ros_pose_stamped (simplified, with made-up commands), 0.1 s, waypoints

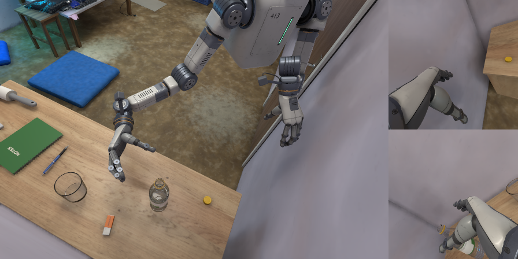R 355 -550 217, 87 50 0, 50 -87 -1, 96, tips 15 -12 123, 21 106 124, 4 106 125, -13 107 122, -28 104 102. L 377 -69 242, 0 0 -100, -100 0 0, 96, tips 15 12 123, 21 -106 124, 4 -106 125, -13 -107 122, -28 -104 102. Camera 649 -569 792, -50 32 -80, 34 93 15
right_pose: {position: {x: 0.3553, y: -0.5496, z: 0.2169}, orientation: {x: -0.686, y: -0.178, z: -0.681, w: 0.184}}
right_gripper: {position: 0.0960}
right_thumb: {thumb_x: 0.0149, thumb_y: -0.0120, thumb_z: 0.1231}
right_index: {index_x: 0.0211, index_y: 0.1057, index_z: 0.1242}
right_middle: {middle_x: 0.0040, middle_y: 0.1063, middle_z: 0.1253}
right_ring: {ring_x: -0.0125, ring_y: 0.1067, ring_z: 0.1216}
right_little: {little_x: -0.0282, little_y: 0.1044, little_z: 0.1022}
left_pose: {position: {x: 0.3773, y: -0.0690, z: 0.2416}, orientation: {x: 0.707, y: -0.707, z: 0.000, w: 0.000}}
left_gripper: {position: 0.0960}
left_thumb: {thumb_x: 0.0151, thumb_y: 0.0120, thumb_z: 0.1231}
left_index: {index_x: 0.0211, index_y: -0.1057, index_z: 0.1242}
left_middle: {middle_x: 0.0040, middle_y: -0.1062, middle_z: 0.1253}
left_ring: {ring_x: -0.0126, ring_y: -0.1069, ring_z: 0.1215}
left_little: {little_x: -0.0282, little_y: -0.1044, little_z: 0.1022}

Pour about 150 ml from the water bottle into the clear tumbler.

right_pose: {position: {x: 0.3548, y: -0.5503, z: 0.1860}, orientation: {x: -0.686, y: -0.177, z: -0.681, w: 0.185}}
left_pose: {position: {x: 0.3772, y: -0.0688, z: 0.2110}, orientation: {x: 0.707, y: -0.707, z: 0.000, w: 0.000}}
